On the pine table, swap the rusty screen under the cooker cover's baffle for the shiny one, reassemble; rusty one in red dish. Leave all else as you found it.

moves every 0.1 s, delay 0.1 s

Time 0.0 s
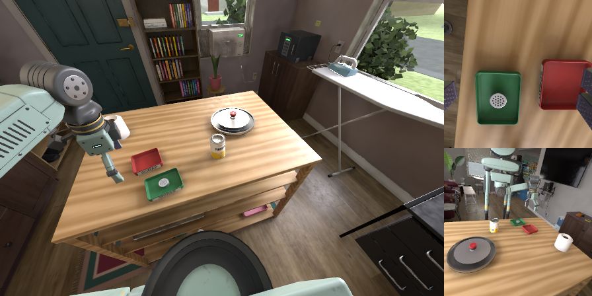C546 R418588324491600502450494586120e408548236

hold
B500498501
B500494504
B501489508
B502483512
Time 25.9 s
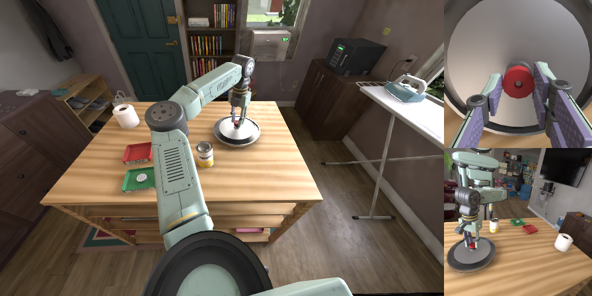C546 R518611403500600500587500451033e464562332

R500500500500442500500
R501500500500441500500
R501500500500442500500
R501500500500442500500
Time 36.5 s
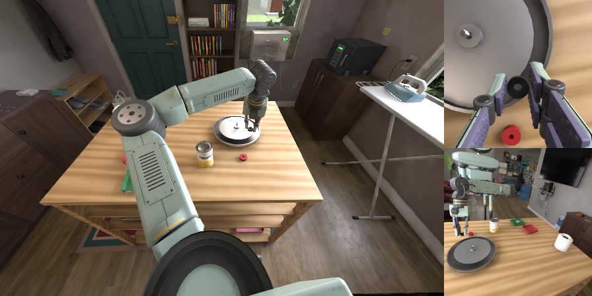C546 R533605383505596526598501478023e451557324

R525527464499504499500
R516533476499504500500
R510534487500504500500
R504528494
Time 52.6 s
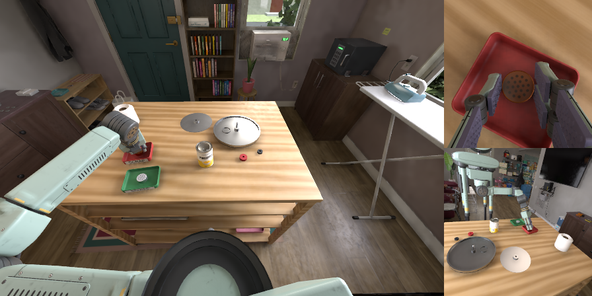C546 R406621364467584542579500562036e406573250

R500500500
hold
hold
R500495500
R500489500
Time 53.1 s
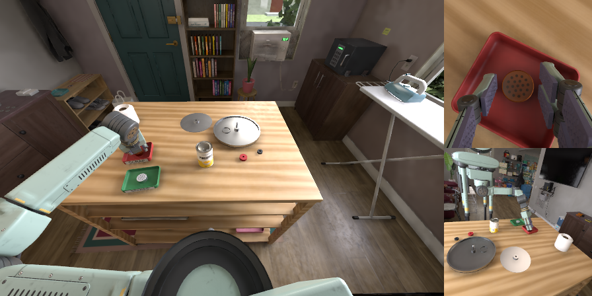C546 R406621364467584542579500562046e406573250

R500479499
R501472497500499500503
R505470489
R511474478500499500500
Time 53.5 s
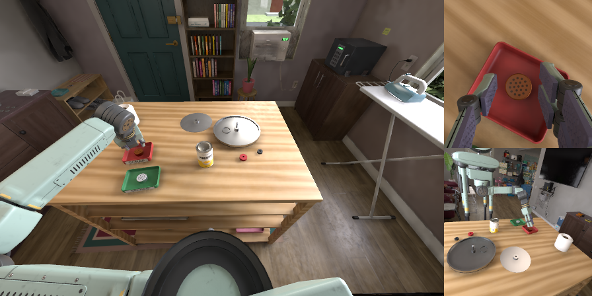C546 R407611363467584542578500562047e407569250

R517481465500498500500
R521488456500497500500
R523497452499497500500
R523502452499497500500
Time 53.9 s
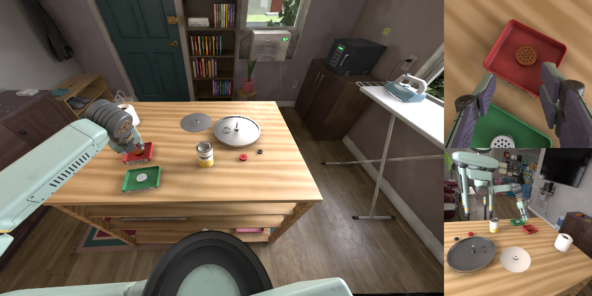C546 R414604348465584542576500564048e408565239

R521507459
R516511468
R511513478499499499500
R506513488
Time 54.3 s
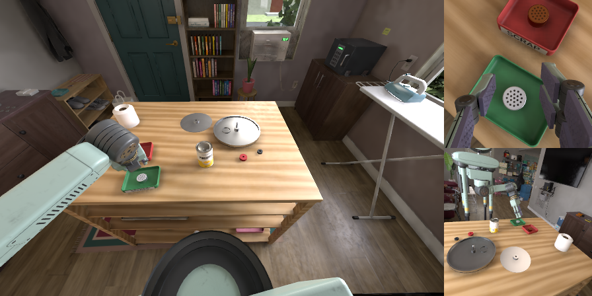C546 R422607332464584541575500566048e410566225

R502511495500499500500
R501507498500499500500
R501503500
hold
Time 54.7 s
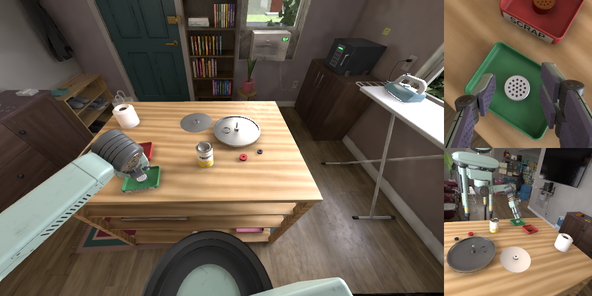C546 R423611330464584540574500567048e411568222

hold
hold
R499504500
R498509500
R498516500
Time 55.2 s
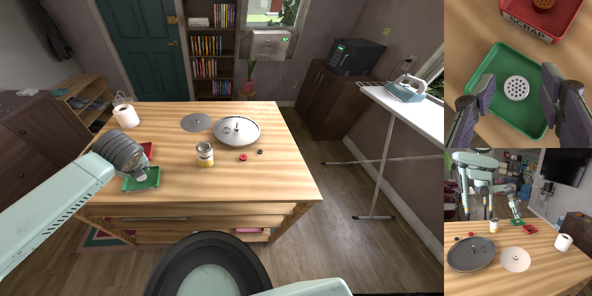C546 R423612330464584540574500567048e411568223

R499519500
R500518500
R500514500
R500509500
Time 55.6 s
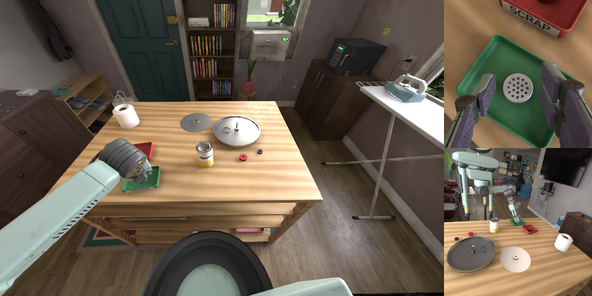C546 R422619330464584540574500567048e410572222

R500505500
R500502500
hold
R500500500500500500483
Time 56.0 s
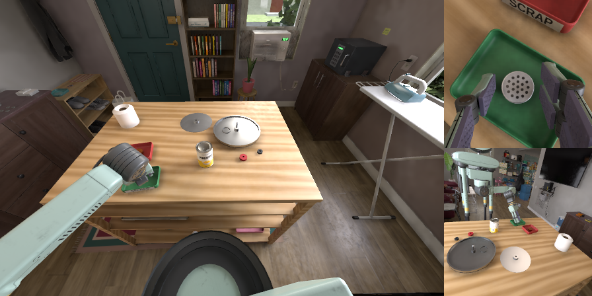C546 R422621330464584540574500567049e410573222

hold
hold
hold
hold
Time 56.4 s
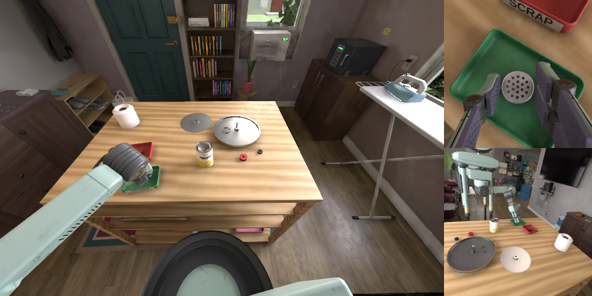C546 R422621330464584540574500567036e410573222

hold
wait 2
R500495500
R500489500
R500482500500501500500
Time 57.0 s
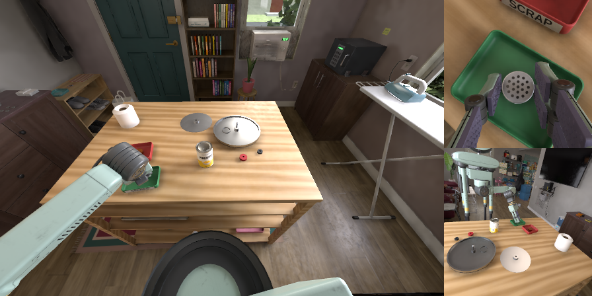C546 R422620330464584540574500567035e410573222

R501477501500502500500
R504469504500504500500
R509463508500506500500
R519464516500508500500
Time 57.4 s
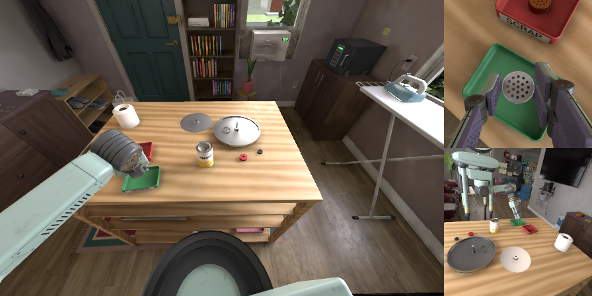C546 R424609331466584541577500564035e411568222

R528471524500509500500
R536481532500510500500
R540489536500510500500
R542496537501510500500
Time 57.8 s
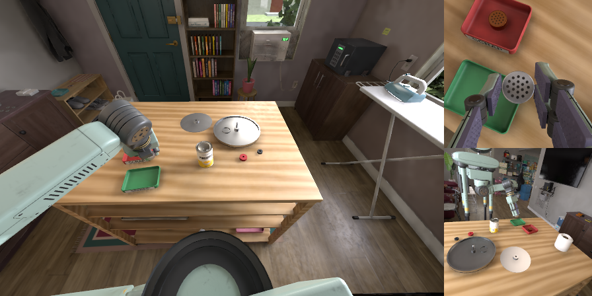C546 R436598342471585545585500553035e409560234

R542499536501510500500
R542500536501510500500
R542500536500510500500
R542500536500510500500
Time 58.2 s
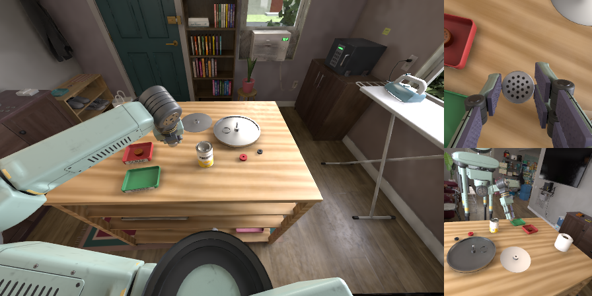C546 R454598358478584549591500540035e409556256

R543500536500511500500
R543499536501511499500
R543499536501510499500
R543499536501510500500
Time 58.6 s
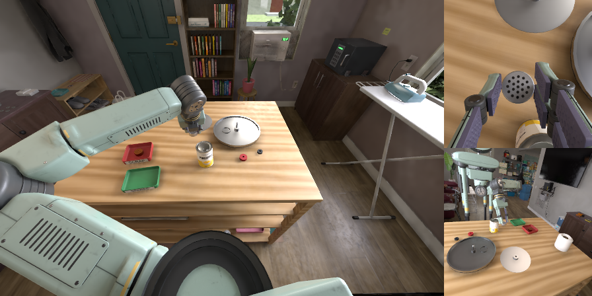C546 R472598373486585551596500526035e414554277

R543500536501510500500
R542501536501510500500
R541503536500510500500
R540509535500511500500
